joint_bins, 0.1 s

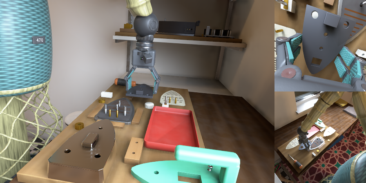R joints 139 -10 30 114 -28 -29 134, 599 78 65, 0 -1 -100, -99 -17 0, 90. Torso joints 548. Camera 798 -593 280, -29 90 -31, 94 32 5

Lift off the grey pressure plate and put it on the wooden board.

124 124 128 124 127 129 130 184 128
